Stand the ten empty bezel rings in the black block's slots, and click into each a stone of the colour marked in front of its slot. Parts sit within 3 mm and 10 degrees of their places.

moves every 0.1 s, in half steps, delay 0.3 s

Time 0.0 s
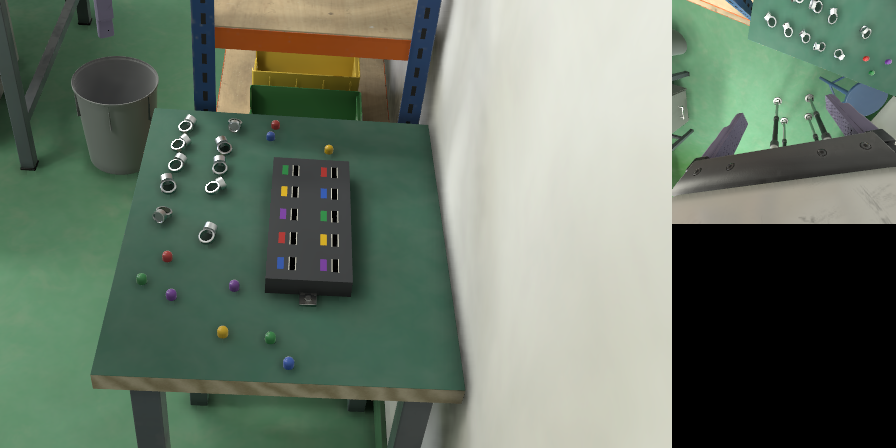C544 R429662519500600500552500415110e352625560

hold
B500500495
B500500483
B500500466
B500500451
B500500441
B500500435
B500500435
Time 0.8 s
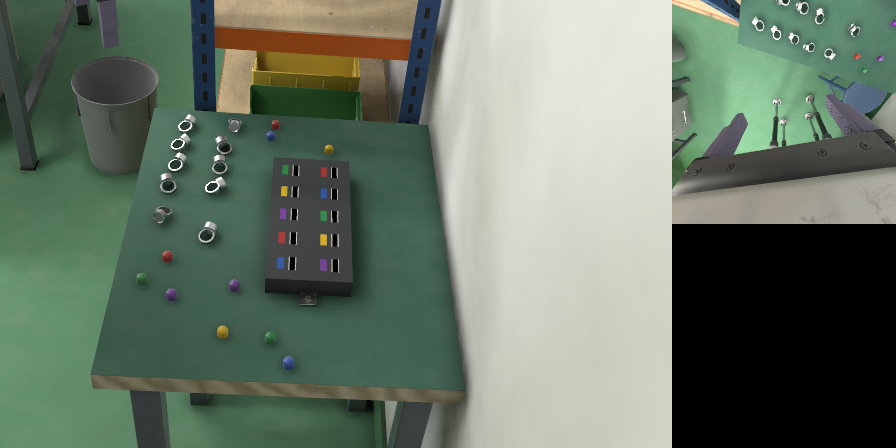C544 R435662508500600500544500410110e361625556

B500500440
B500500450
B500500463
B500500480
hold
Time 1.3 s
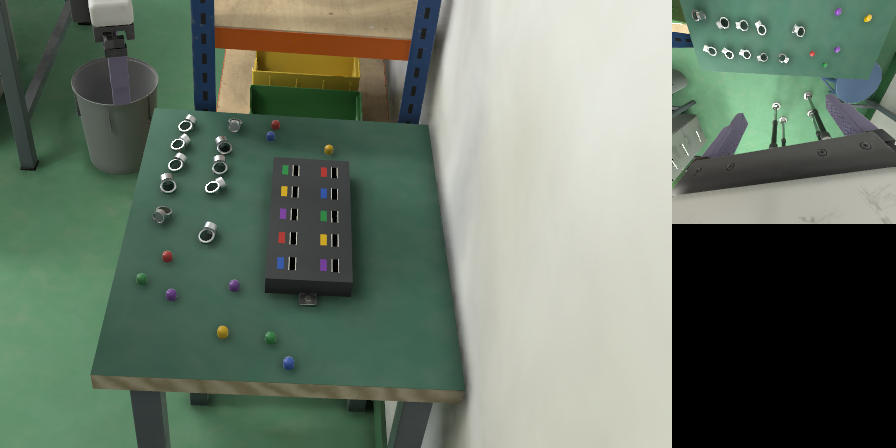C544 R445662479499600500523500403110e384625542

hold
hold
hold
hold
R502504499500498500460
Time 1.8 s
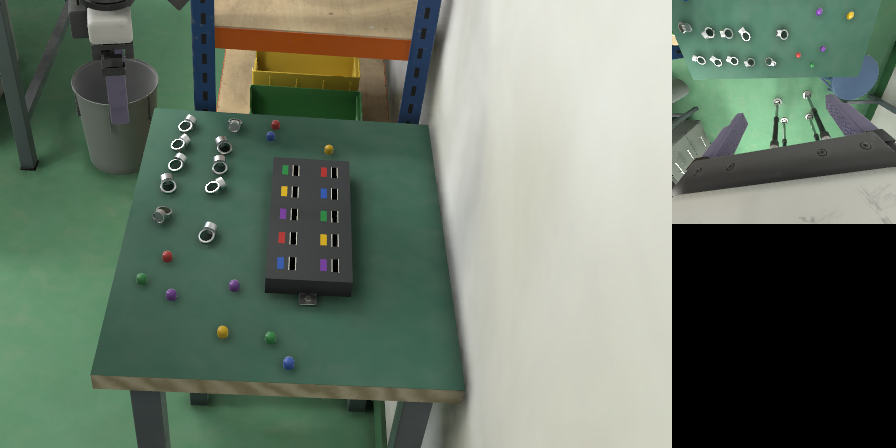C544 R446662474500600500520500402110e388625539

R504508501501496502460
R511522503499488504460
R520540505498476507460
R533562508495464512460
R544582509494454516460e542544510
R551598511490444517460e547560512
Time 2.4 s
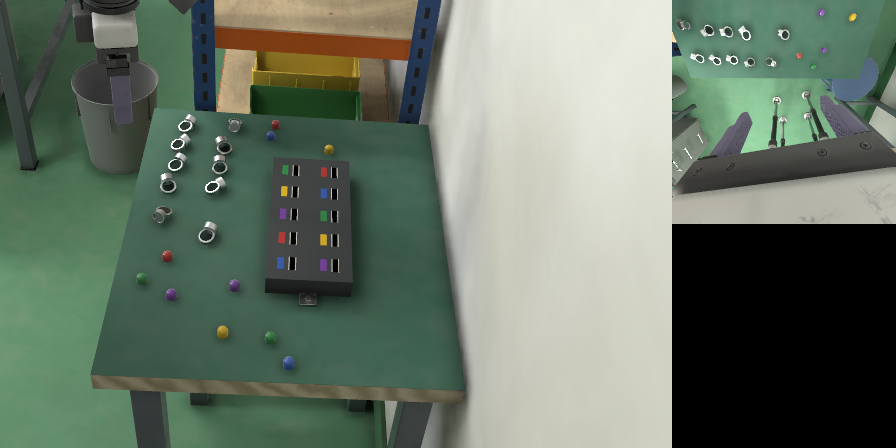C544 R448665475497600500526500403081e389626539

R555608512488438518463
R557612512486436516500
R557612512483438513500
R553606513484442510500
R548596510484448508500
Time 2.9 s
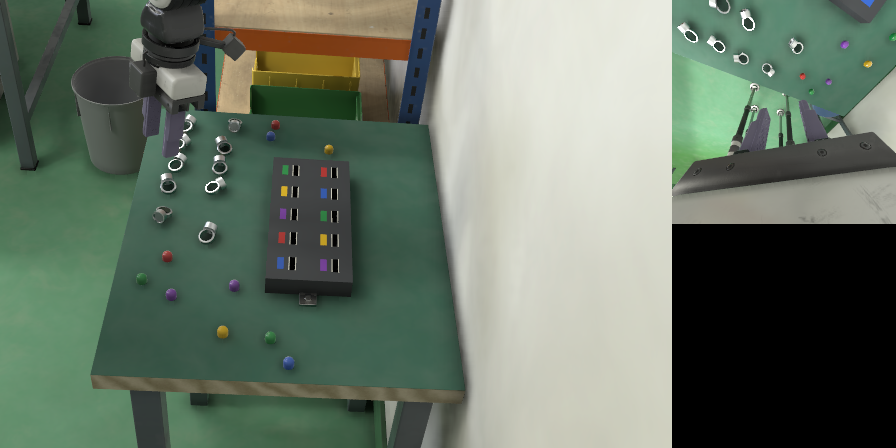C544 R459687477486598489564501423034e398636541

R537574509487458506500
R527554507490470503500
R516530504496482499500
R507514502498492499500
R502504501
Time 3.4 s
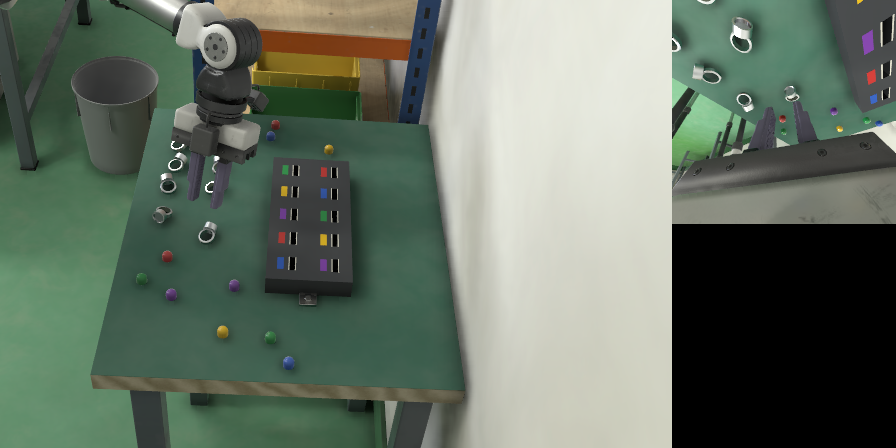C544 R472713480486594468593501463026e402652544

hold
R500500500
hold
hold
hold
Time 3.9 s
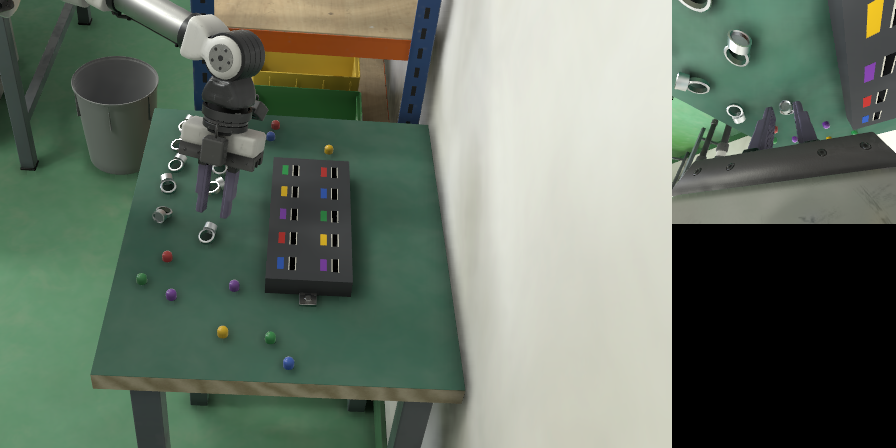C544 R474717480489593464596500471026e402655544

hold
R499506496
R500514492
R499520490
R497522490e502500499
R498520494e502502499
R499512496
R499506498
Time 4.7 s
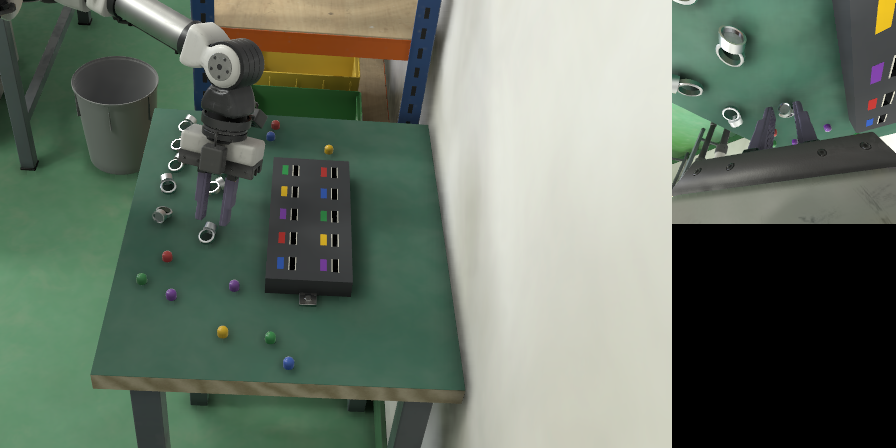C544 R474721478489593464596500471026e403656544

hold
hold
R500500500500500500492
hold
hold
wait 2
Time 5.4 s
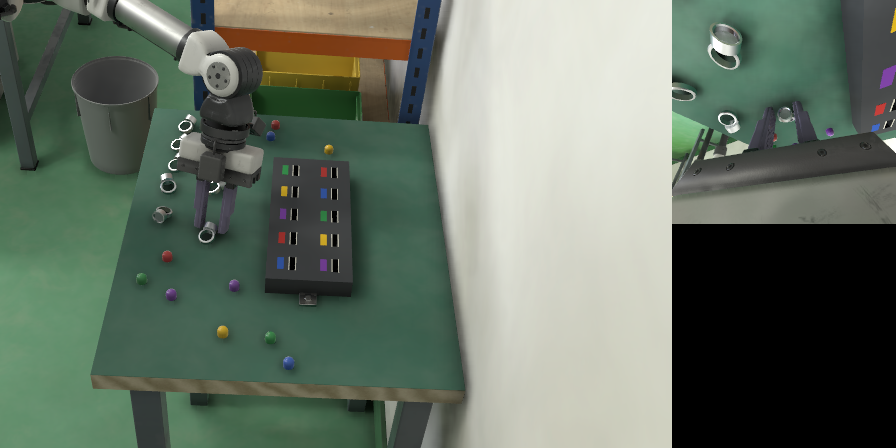C544 R474723478489593464596500470026e403657544

hold
R502496499
R502490499
R502476501502500499500
R505460505506504498500
R517450510511512495500
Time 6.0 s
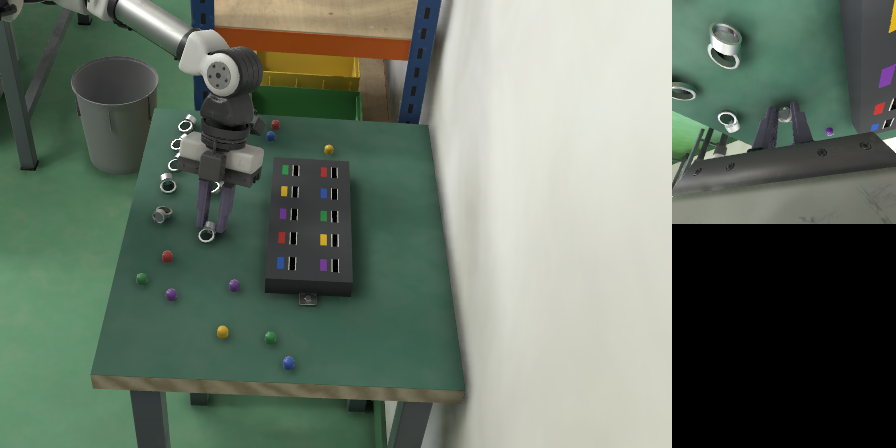C544 R474722478489593464596500470019e403657544

R529450517521520492500
R547462529532532487500
R562474538542544481500
R573486543546552471500
R580490545548556463500
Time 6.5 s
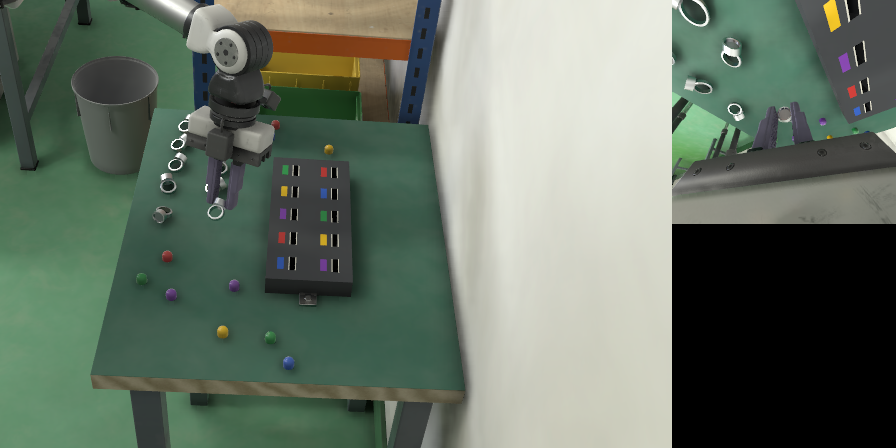C544 R480711482491598480590500457019e408646540

R581492547546558457500
R579492547543560451500
R579494549536560447500
R577494548531558444500
R568496544523554444500
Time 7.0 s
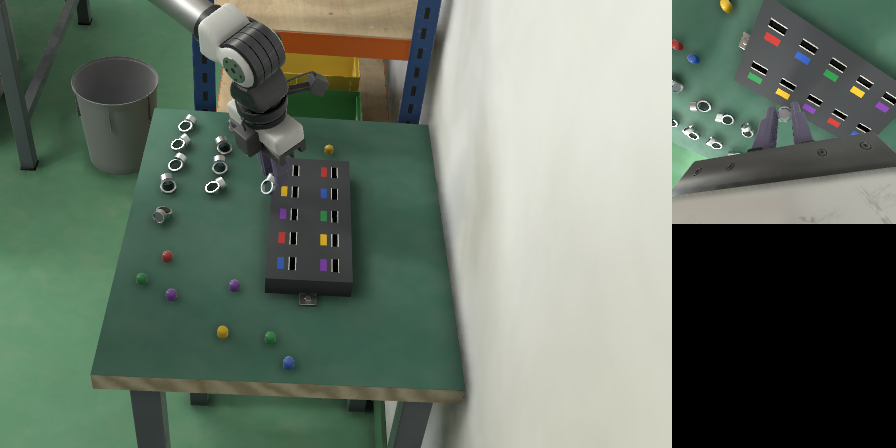C544 R501708494526595518557500418019e413638535

R558498539516550450500
R544500532508538461500
R531500523504528470500
R518504514501516481500
R508508506501508489500
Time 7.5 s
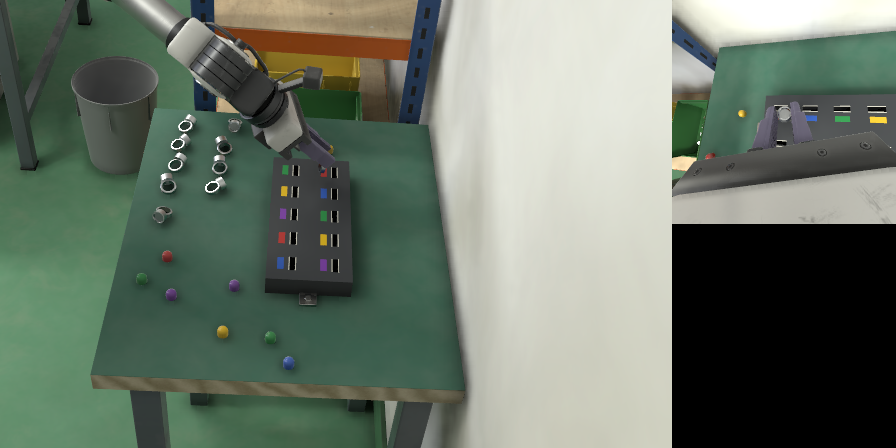C544 R517707504569571513517501402019e403643541

R503508503
hold
R500502500
hold
hold
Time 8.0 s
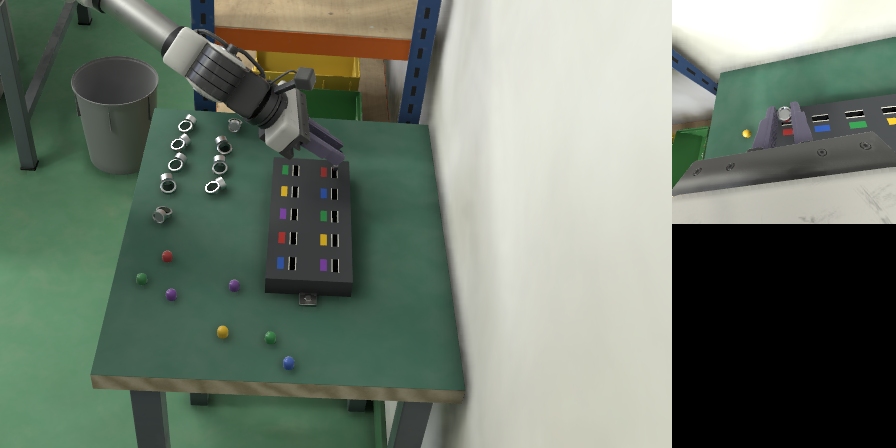C544 R521708506578562506507501400019e398651545

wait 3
R500504500
R499508498
R499510498
R498510501
R498512501
R500512500
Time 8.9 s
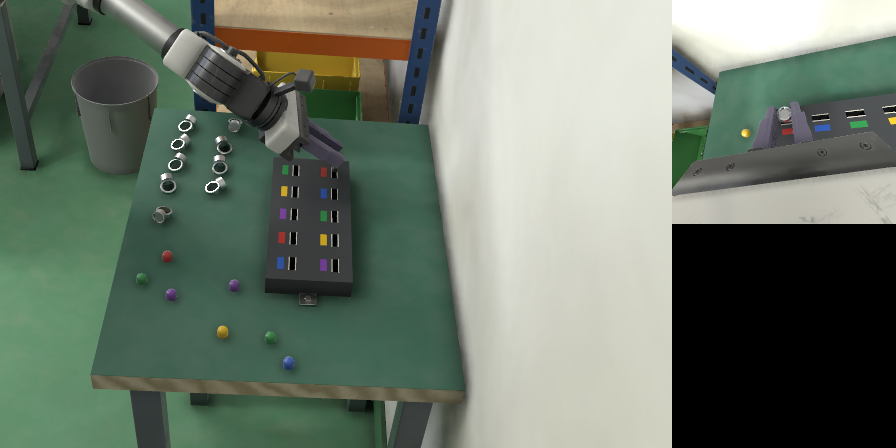C544 R521709506578562506507501400019e398652545

R500512500
R500510500
R500510500
R500512500
R500512500
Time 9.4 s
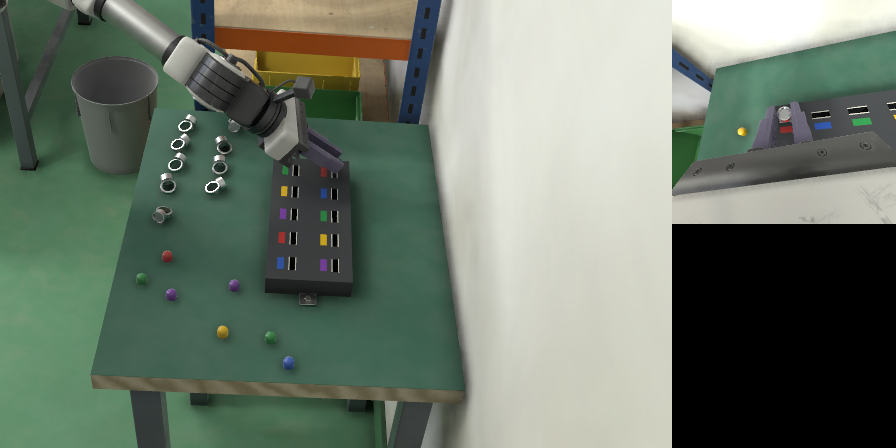C544 R521712506578562506507501400019e398654545

R500510500
R500506500
R500504500
hold
hold
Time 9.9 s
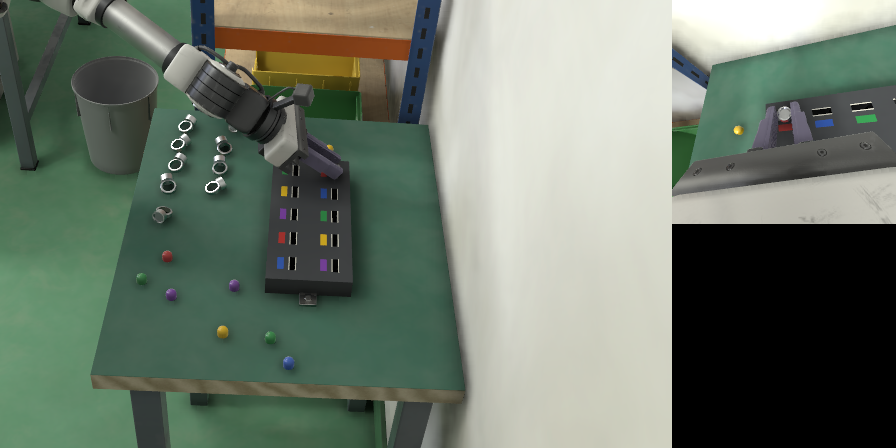C544 R521715506578562506507501400019e398657546

R500502500498500501507
hold
hold
hold
hold
hold
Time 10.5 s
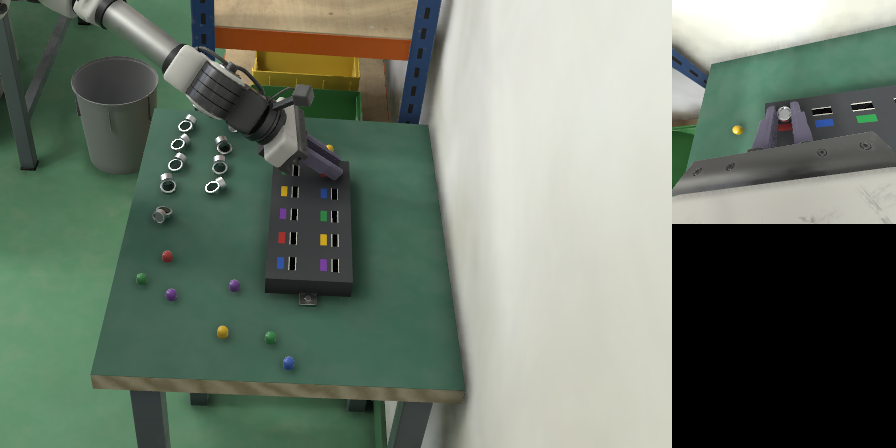C544 R521715506578562505507500400019e398657546

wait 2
R501500498
R499498498
R498494499501500502500
R492492502501496504500
R480492503499490513500
R465496507497482521500
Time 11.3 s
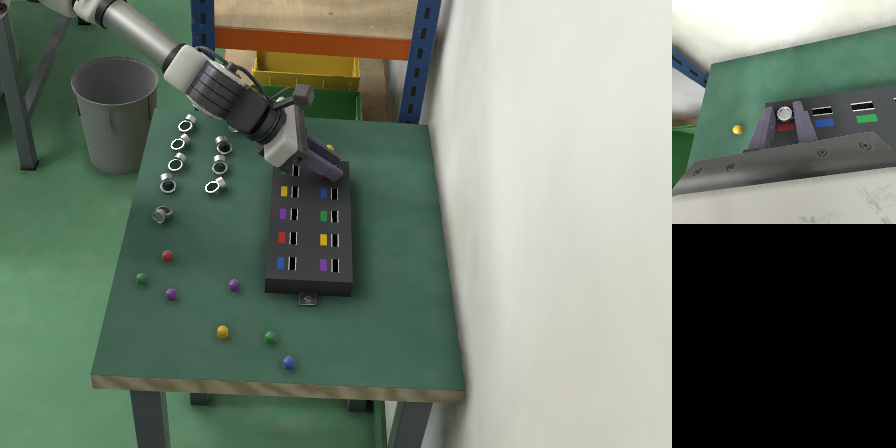C544 R520715506578562506507500400026e398656546

R445498510493472535500
R425500516489462544500
R410498520483456552500
R402500520476450558500
R398500521470448558500
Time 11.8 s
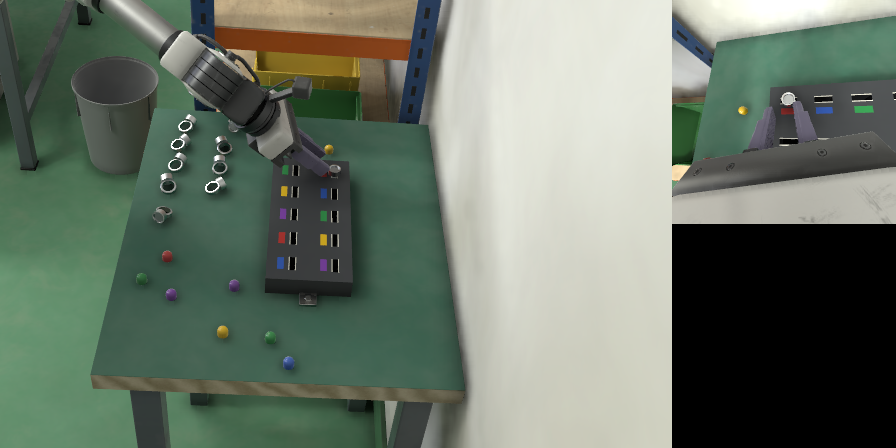C544 R511714508562577515523500403026e399644543

R395500519465448555500
R394500522459448550500
R398500521456450547500
R404502519454452539500
R415502516457458532500
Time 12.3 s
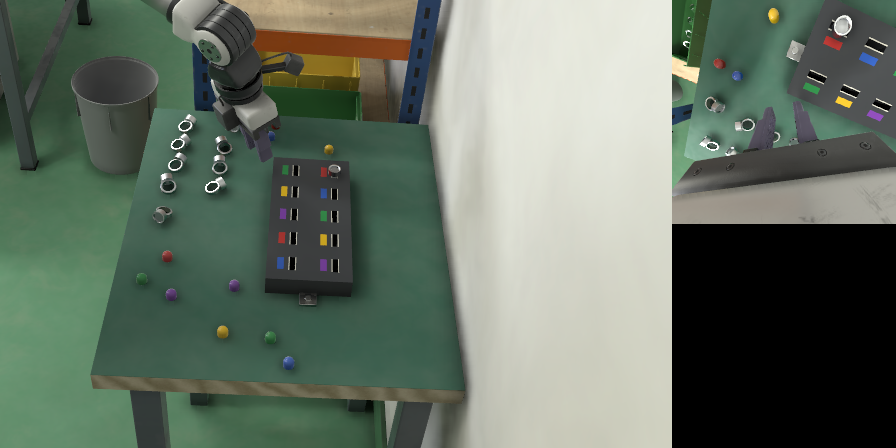C544 R484713513511599509564500423026e395638543

R433502513465466524500
R453506510473476515500
R472514505484486508500
R486518504493494504500
R496514501499498502500
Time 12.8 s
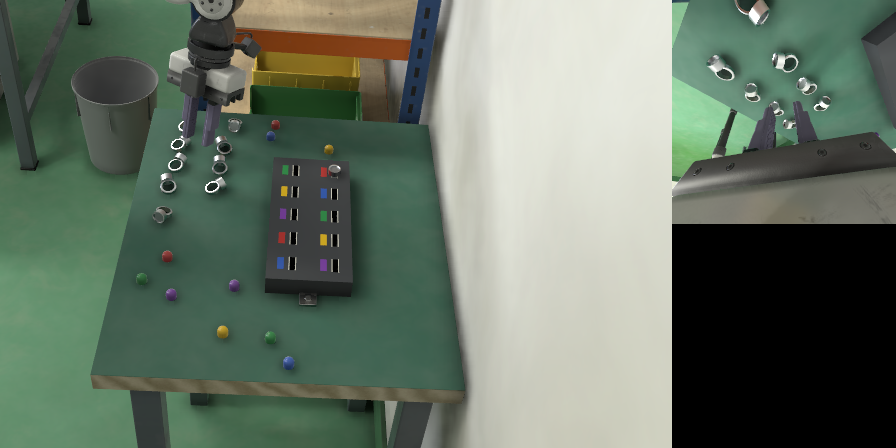C544 R464713518486596474587500450026e384644547

R498508501
R500504500
hold
hold
hold
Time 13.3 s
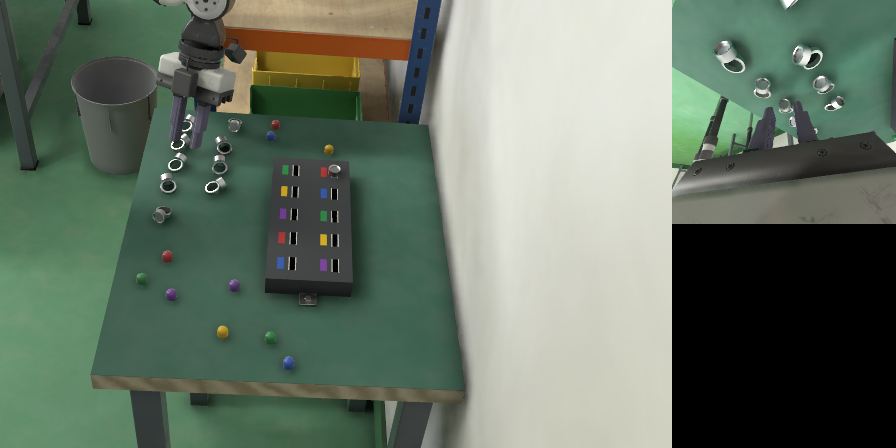C544 R460717518483593466590500456026e381648548

hold
R499508498
R498516494
R496522493
R496524493
R496520493
R498514494
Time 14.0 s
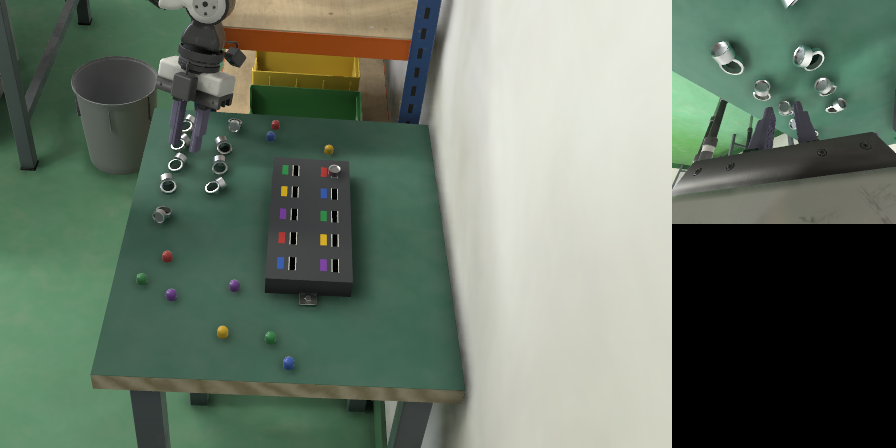C544 R460719518483593466590500456026e381649549

hold
R500502500
hold
hold
R500500500500500500492
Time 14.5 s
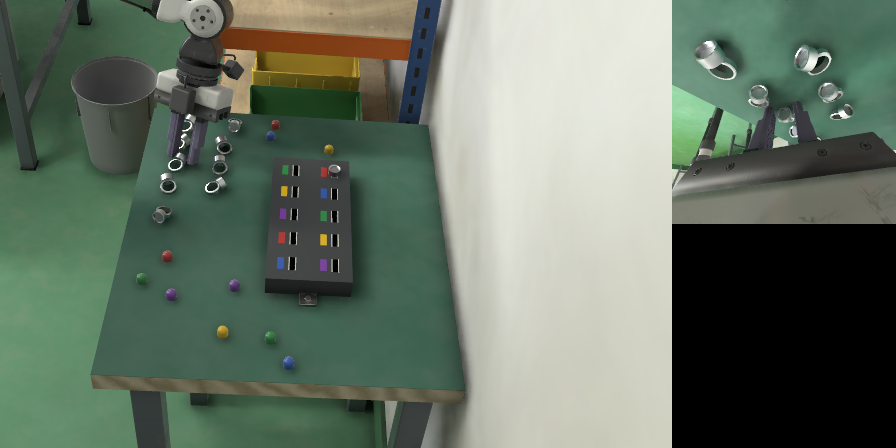C544 R459723516483593466590500456026e381651549

hold
hold
hold
R500500500500500500497
hold
hold
R500500500500500500496
R500500500500500500509
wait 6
R500496500
R500490500
R504474499
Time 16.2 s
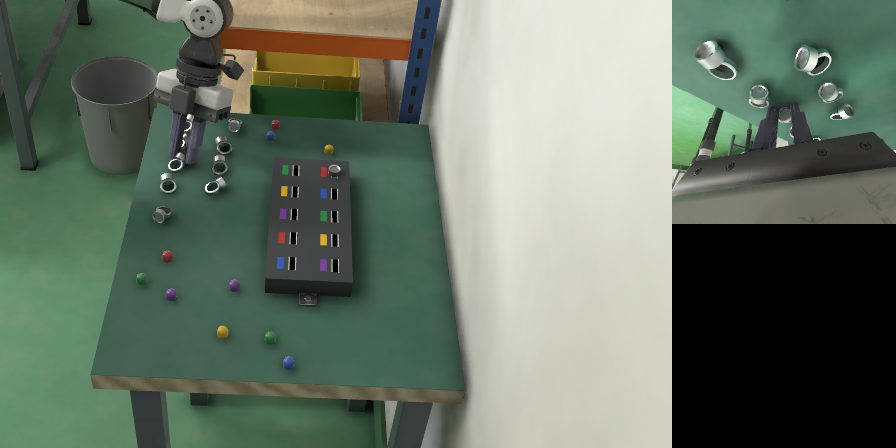C544 R459723516483593466590500456019e381651549

R508460498503504497500
R521452492511510495500
R540452485520518491500
R563462479530528482500
R582474474538538473500
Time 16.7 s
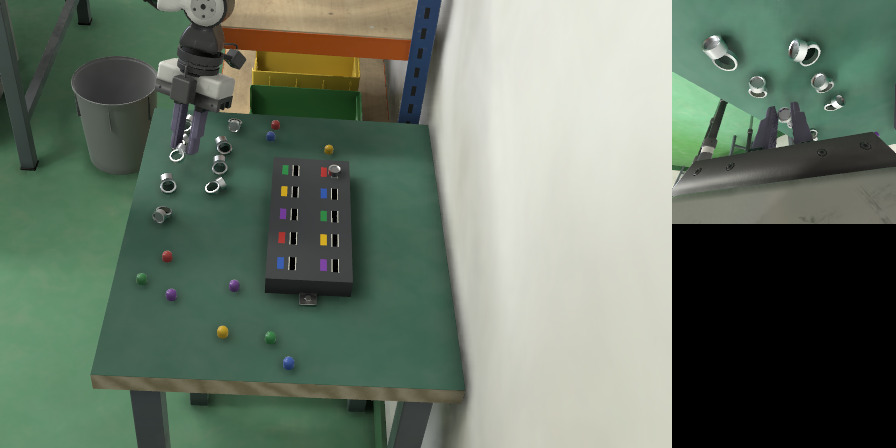C544 R461715516484594470588500453019e382646548

R595484469542544464500
R604490462543548458500
R606492462541550452500e546506486
R606492462538550449500e534522495
R604494462531550444500
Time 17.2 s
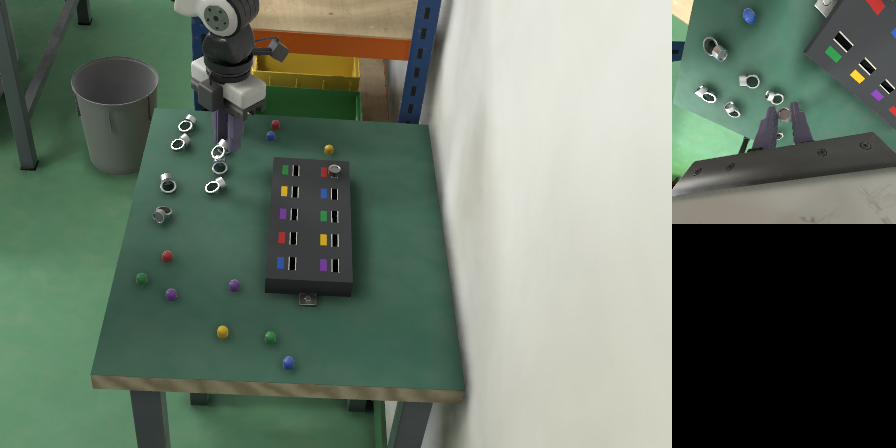C544 R483709508507600506567500426019e398636541

R601494461526550441500
R592496465520548443500
R581498470513542449500
R560500476508534461500
R541502483504524470500
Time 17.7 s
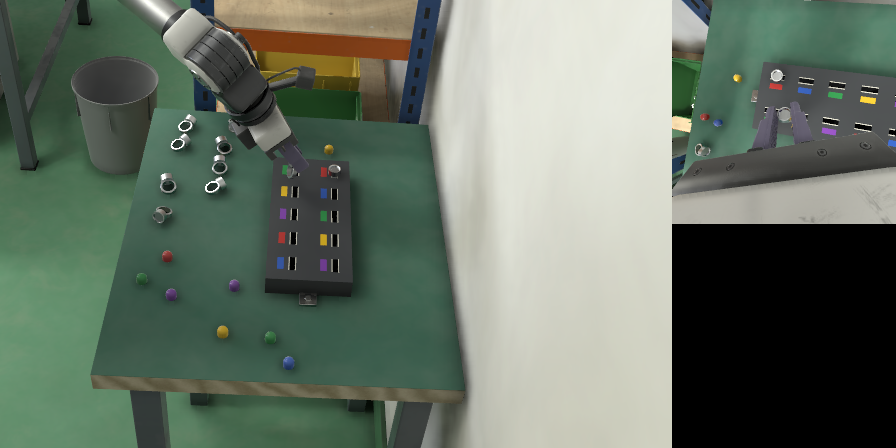C544 R508707499554582517531500405019e404641540

R525504493501514481500
R512508499500506492500
R504508501501502498500
hold
hold
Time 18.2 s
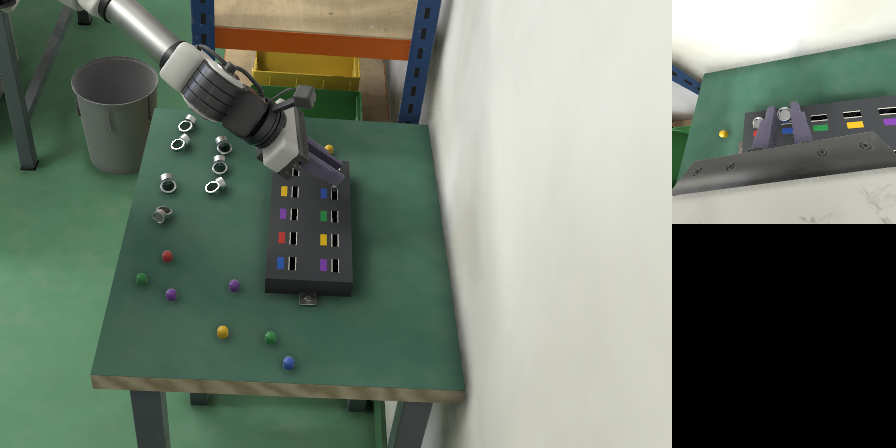C544 R521708494578562505507500400019e404652543

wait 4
R500502500
R500506500
R500508500
R498508501
R498510501
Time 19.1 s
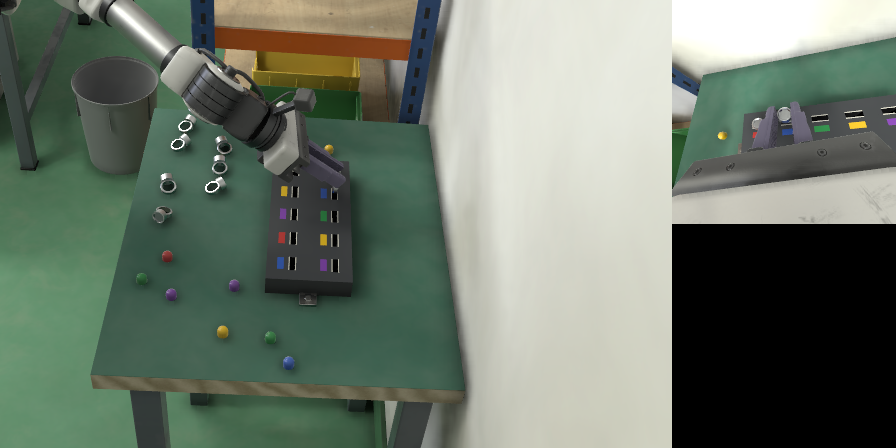C544 R521708494578562506507500400019e404653543

R500510500
R502512499
R500512500
R500512500
R500512500
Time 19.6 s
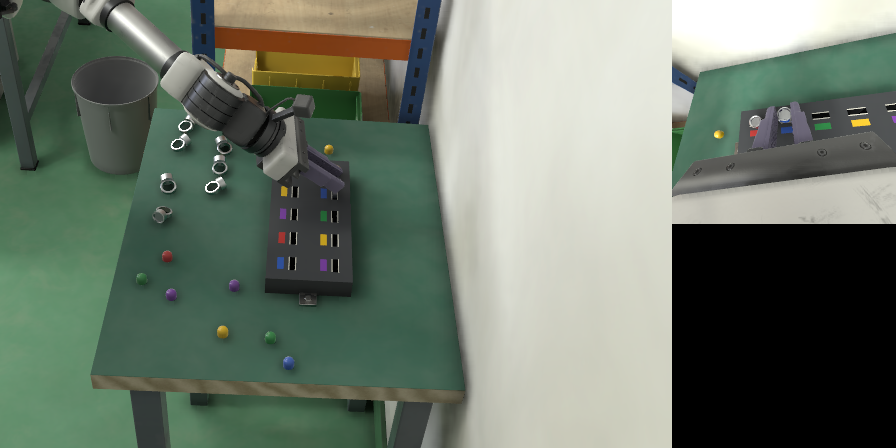C544 R521711494578562506507500400019e404655543

R500512500
R498512501
R500508500
R500504500
hold
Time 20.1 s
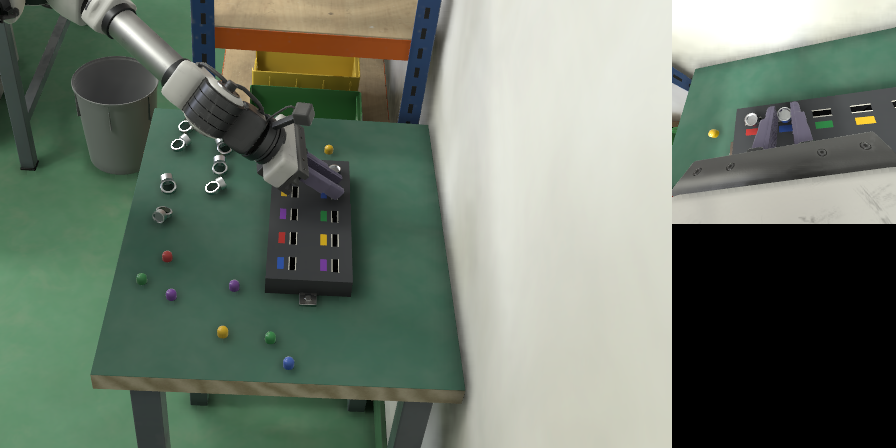C544 R521715494578562506507500400019e404658543

hold
R500500500500500500510
R500500500500500500507
hold
hold
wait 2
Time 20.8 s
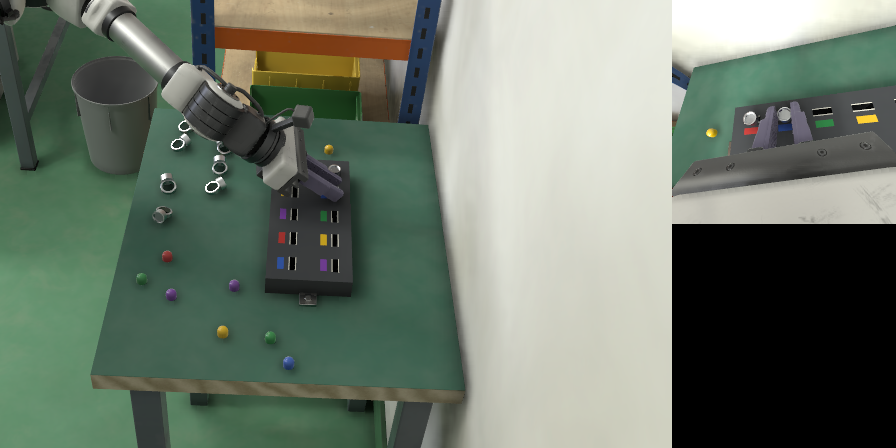C544 R521715494578562506507500400026e404658543

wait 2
R500500500500500500497
R500498500
R498494501499498502500
R494492502499498504500
R482494503498494515500
R469496508497490528500
R454498512495484543500e509436485
R438500516490478554500
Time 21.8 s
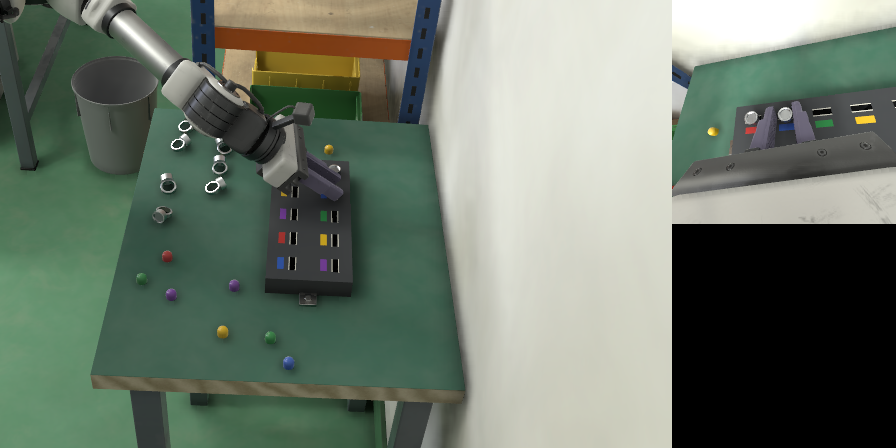C544 R519714494576564506508500400023e404654543

R424500516484474566500
R416500518480472572500
R412500519476470575500
R414500519472472574500
R419500515470474566500
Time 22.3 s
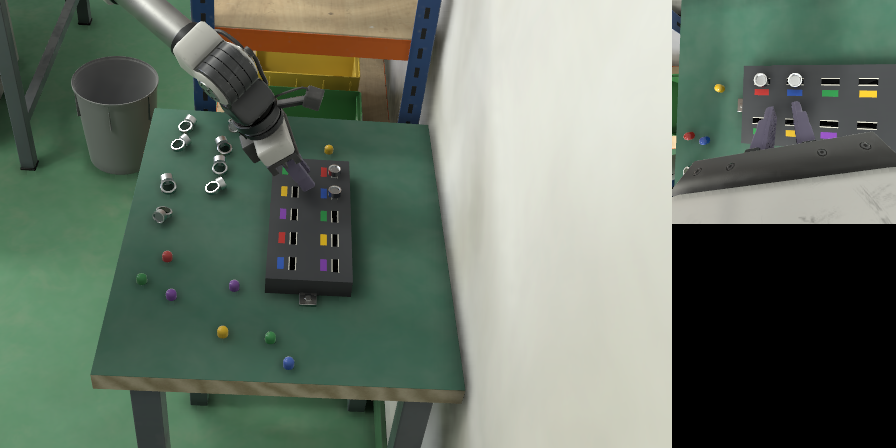C544 R504714498537592510527500404023e407640538

R427500515470476558500
R443504513477480545500
R459508511482486534500
R475514507489492520500
R488516503494496510500
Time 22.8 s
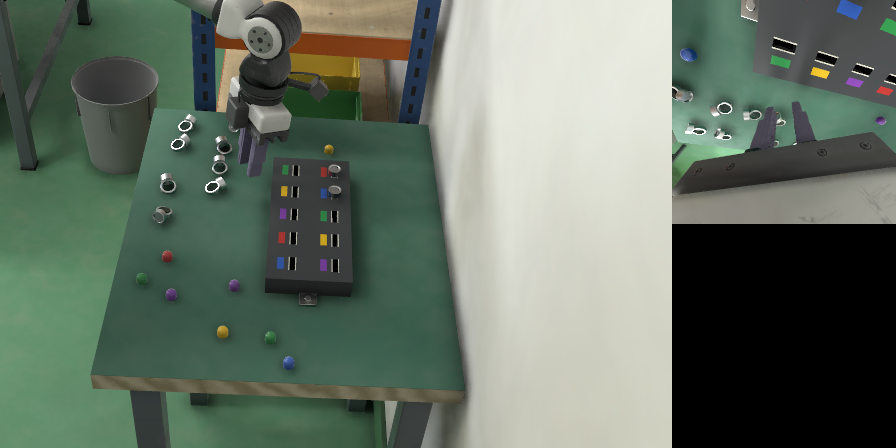C544 R483713503480597487550499413023e410644538

R496514501
R500510500
hold
hold
hold
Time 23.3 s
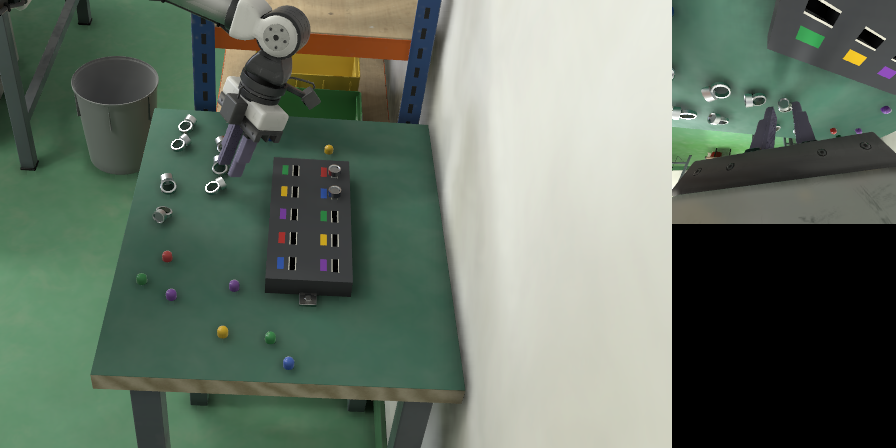C544 R479716504468592479554500416023e411648539

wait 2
R498508499
R493516498
R491522496
R492524494
R495520495
R495514497
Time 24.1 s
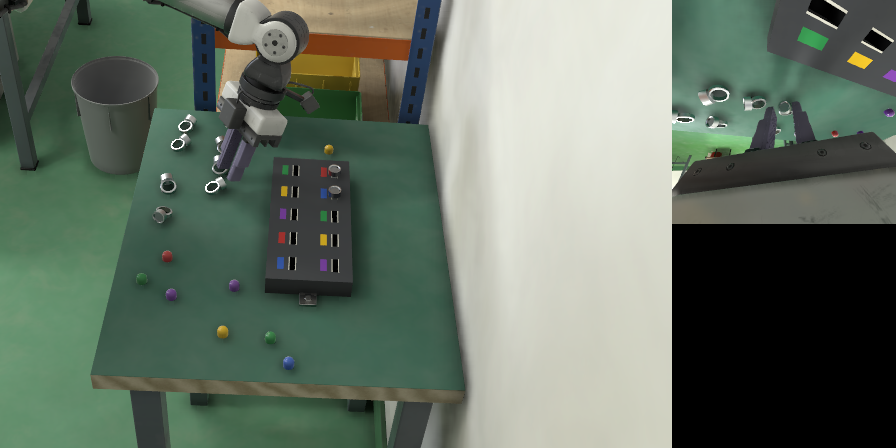C544 R478718504468593479554500416023e411649539

hold
hold
hold
R500500500500500500495
hold
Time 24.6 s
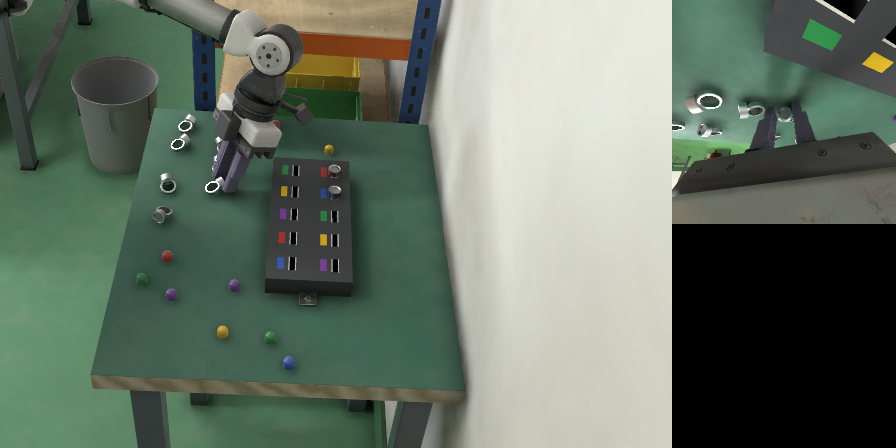C544 R476723503468593479554500416023e410651540

hold
hold
R500500500500500500497
hold
hold
R500500500500500500496
R500500500500500500509
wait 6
R500496500
R502490499
R504474499501502498500
R507460496503502495500
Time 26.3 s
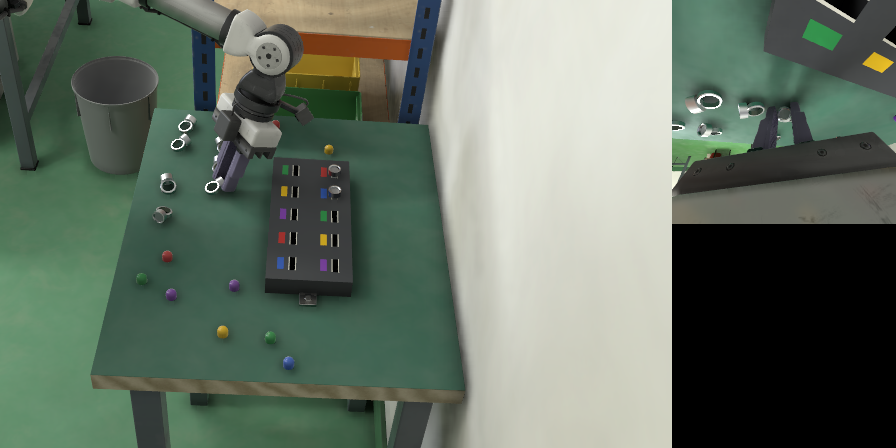C544 R476723503468593479554500416019e410651540

R518452491509506487500
R533450485515510477500
R554460476521516463500
R570474469526522450500
R583484462527526439500
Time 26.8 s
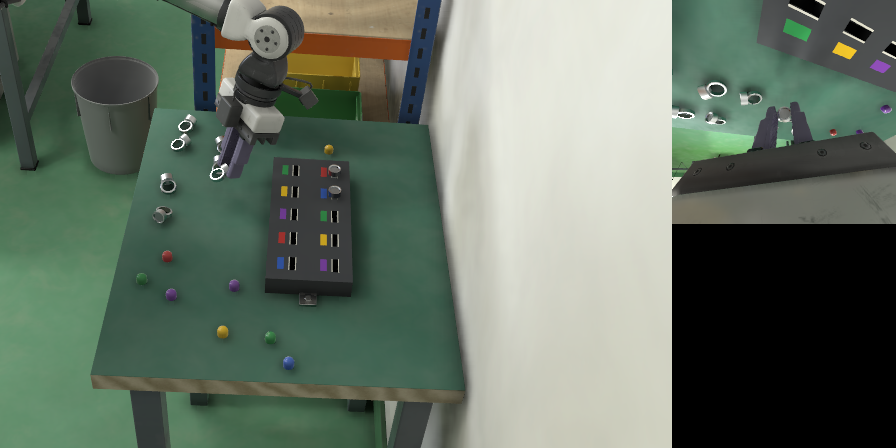C544 R480712501477596487550500414019e410644538

R588490458528528433500
R590492458526530427500
R590492458522530426500
R582494460517528429500
R571496463510526437500
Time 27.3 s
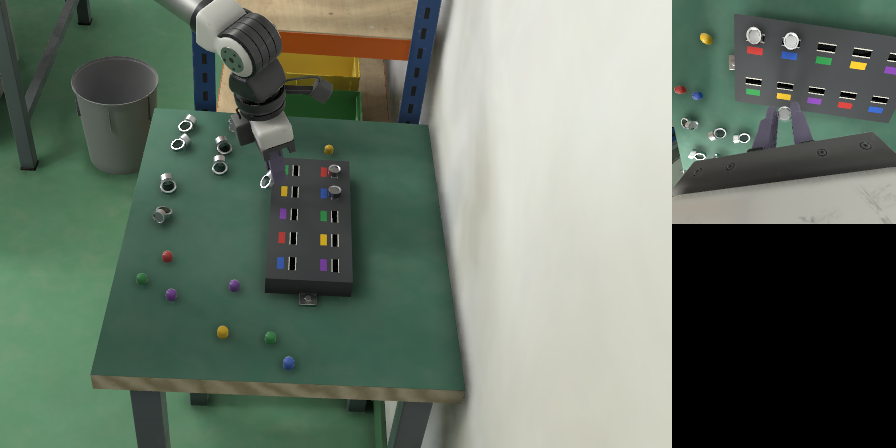C544 R499708492524597508531500405019e410637536

R554498471508520450500
R539500482505514464500
R522504490501508479500
R510508497499504490500
R504508499
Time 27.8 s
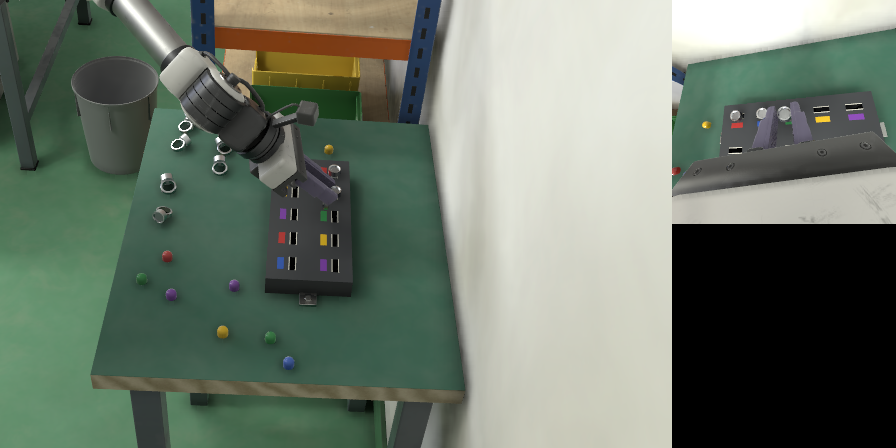C544 R518707482573568507509501400019e411642537

R500506500
hold
hold
hold
hold
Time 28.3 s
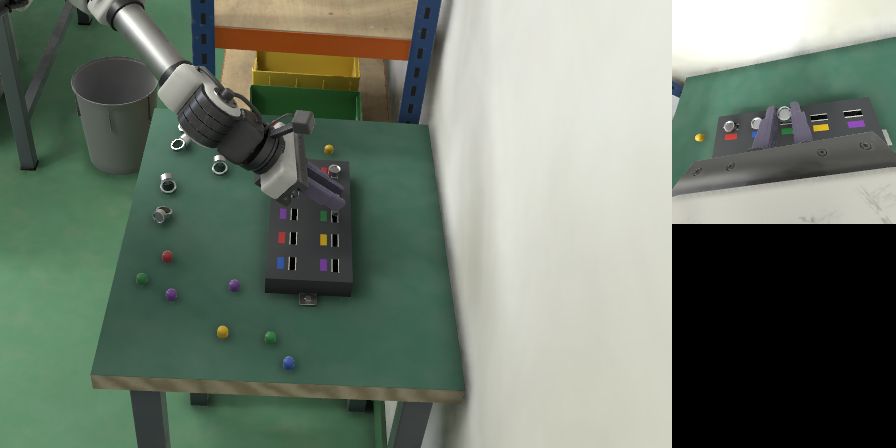C544 R520708481578562505507500400019e411648538

hold
R500502500
R500504500
R500506500
R500508500
R500510500
R500510500
R500512500
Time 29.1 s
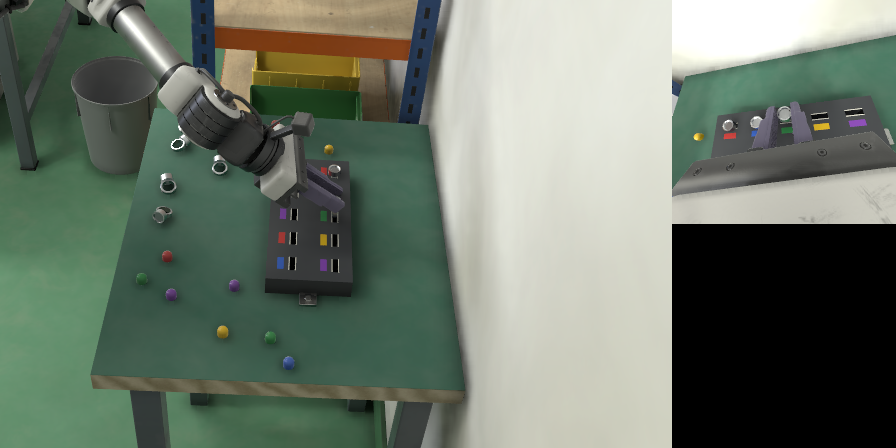C544 R520709481578563505507500400019e411648538

R500512500
R500512500
R500512500
R500512500
R500512500
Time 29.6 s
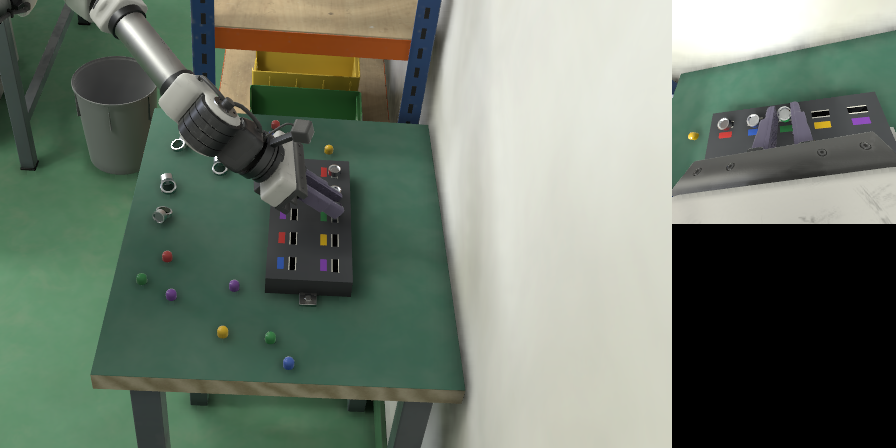C544 R520712481578562505507500400019e412650539

R500508500
R500504500
hold
hold
R500500500500500500510
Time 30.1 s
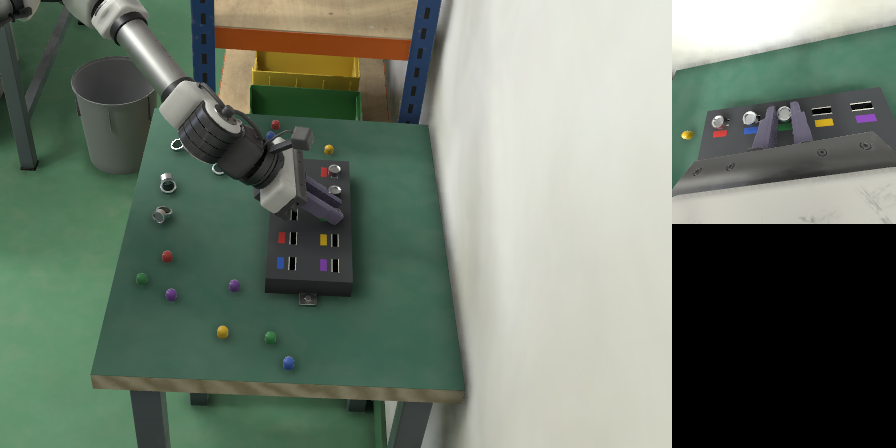C544 R520715481578562505507500400019e412653539

R500500500500500500507
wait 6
R500498500
R500494500
R500488500
R498484501
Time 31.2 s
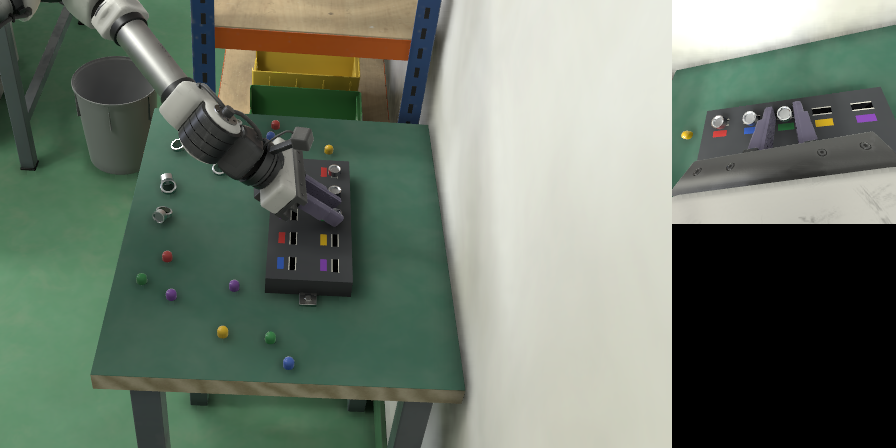C544 R520715481578562505507500400026e412653539

R495486505501494504500
R489492511500488508500
R478498518496478518500
R466500528495466526500
R456498536491454536500
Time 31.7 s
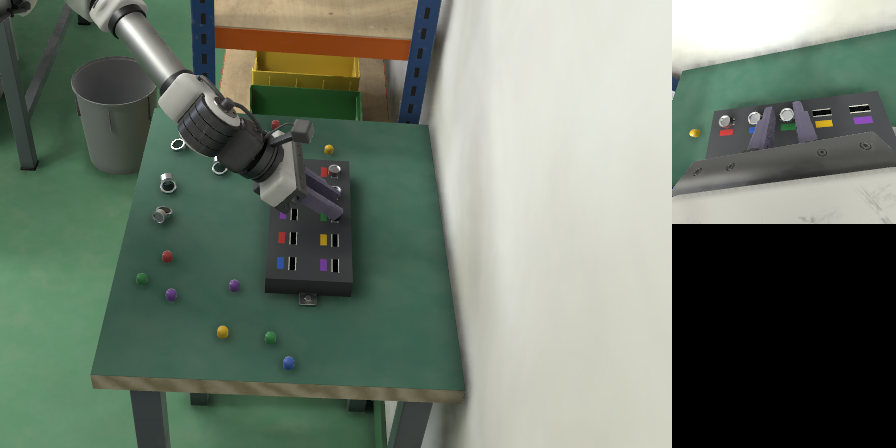C544 R519712482576565508511500401026e412649538

R447500543484446541500e509474487
R440500547478442543500e503488495
R436500548474440542500
R437500550469438539500
R437502550464438536500
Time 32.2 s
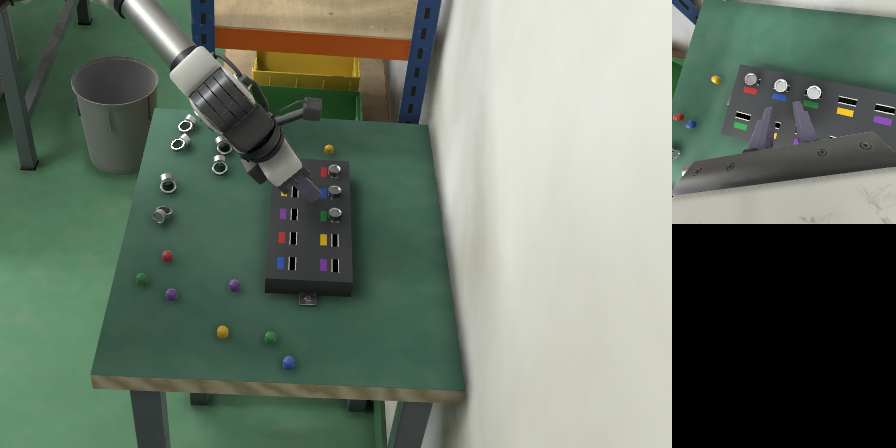C544 R508712491548584525546499411026e414642535

R437502552461438531500
R439500549457438526500
R439500549454440520500
R439500549453440517500
R442502546456444512500
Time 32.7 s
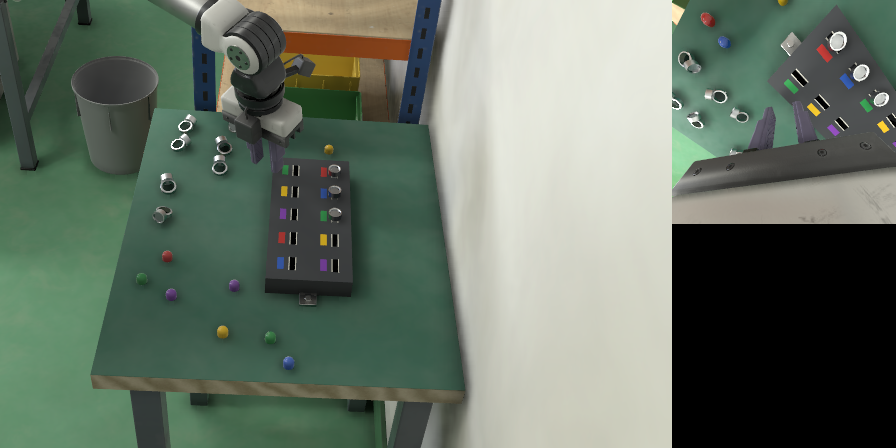C544 R492712504506599510587499450026e409644539

R451502540460450506500
R461506531469462502500
R471512522479472499500
R485520512487484499500
R493524506494494500500
